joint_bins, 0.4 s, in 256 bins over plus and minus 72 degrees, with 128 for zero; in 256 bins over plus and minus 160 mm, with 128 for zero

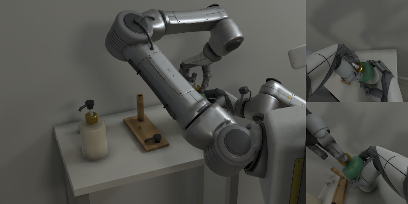R joints 53 10 -49 106 -163 50 -66, 512 295 78, -5 96 -26, 100 5 0, 70, tips 11 7 134, 25 93 135, 7 94 135, -11 95 131. L joints -58 143 74 110 -93 95 -65, 511 293 146, -1 0 -100, -49 -87 0, 32, tips 15 -29 134, 26 -76 135, 7 -78 134, -11 -43 69. Torso joints 580. Camera -927 379 952, 86 3 -51, 2 -100 -3

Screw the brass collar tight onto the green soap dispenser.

128 128 128 128 128 127 128 137 128 128 128 128 128 128 128 128 128 128 128 128 143 104 108 139 128 73 45 40 127 126 128 127 129 128 128 129 128 128 128 125 129
